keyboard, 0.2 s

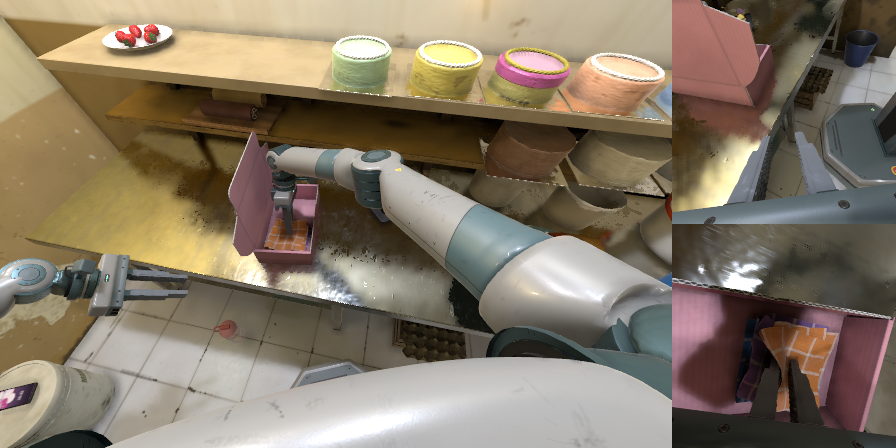R -159 721 492, -2 95 -31, -4 -31 -95, 13. L -404 623 243, 67 70 24, 33 0 -94, 33. Base. Head -12 54. Camera 761, 0 81 58, 100 0 0

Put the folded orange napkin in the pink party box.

R> r1 w6 z9
